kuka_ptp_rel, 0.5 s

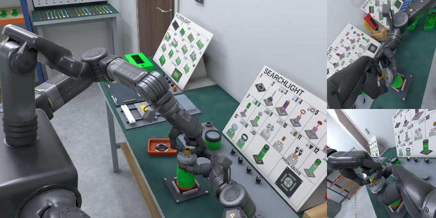R joints 64 53 -61 107 -50 33 -161, 465 -44 912, -41 88 -25, 91 42 0, 51, tips 16 15 124, 25 82 125, 7 80 125, -10 43 56, -22 41 51. L joints 109 26 -85 110 77 -68 42, 464 -34 936, 0 1 -100, -69 72 1, 10, tips 18 -29 107, 18 -65 108, 6 -43 73, -10 -41 64, -22 -40 58. Torso joints 177. Base. Camera 33 -610 1533, 44 72 -53, 85 -52 0

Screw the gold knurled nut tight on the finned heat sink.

R: PTP_REL {A1 0.07, A2 0.03, A3 -0.02, A4 0.06, A5 -0.03, A6 -0.02, A7 0.07}
R: GRIP(35.6)
L: PTP_REL {A1 6.11, A2 -16.24, A3 -5.08, A4 -5.86, A5 -2.27, A6 -31.92, A7 60.97}
L: GRIP(9.8)
L: SET_middle({middle_x 0.2, middle_y 0.0, middle_z 1.0})
L: SET_ring({ring_x 0.0, ring_y 0.5, ring_z 1.4})
